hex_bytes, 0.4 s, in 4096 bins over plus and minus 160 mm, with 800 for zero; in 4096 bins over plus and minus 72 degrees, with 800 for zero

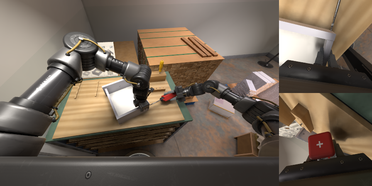R 206 573 411, -88 48 7, 33 70 -64, 42. L 10 557 301, 0 100 0, 47 0 -88, 15. Base. Head 0 52. Camera 1514, 0 79 61, 100 0 0

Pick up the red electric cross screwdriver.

7FA7FF807800800800B5F814801801800800800FFF800800800800800
